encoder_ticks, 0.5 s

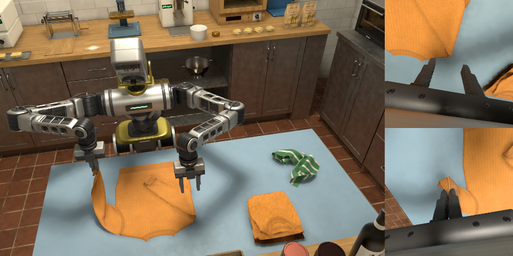R joints 117 57 -101 125 -72 92 -112, 343 -205 983, 0 0 -100, 3 100 0, 4. L joints 98 37 -89 92 -90 90 -125, 507 158 962, 15 -1 -99, 0 100 -1, 51. Torso joints 346. Base. Camera 1356 33 1932, -78 13 -62, 18 98 -2
3375,2696,903,3467,1234,3092,775,4,3167,2468,1035,3096,1024,3077,630,51,346,0,0,2048

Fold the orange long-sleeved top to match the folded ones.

3361,2552,929,3447,1260,3056,767,0,3167,2467,1035,3096,1024,3077,630,51,346,0,0,2048
